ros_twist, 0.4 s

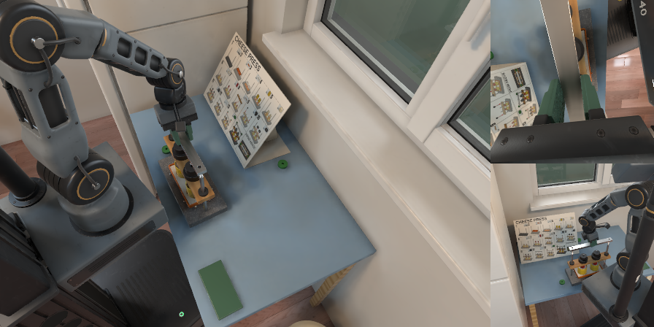R 331 11 275, -6 -25 -97, -97 24 0, 26. Base. Camera 44 -526 965, 42 41 -81, 74 -68 3

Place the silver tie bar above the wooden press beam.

twist: {linear: {x: 0.000, y: 0.000, z: -0.026}, angular: {x: 0.00, y: 0.00, z: 0.00}}
gripper: {position: 0.000}
cmd_vel: {linear: {x: 0.000, y: 0.000}, angular: {z: 0.000}}
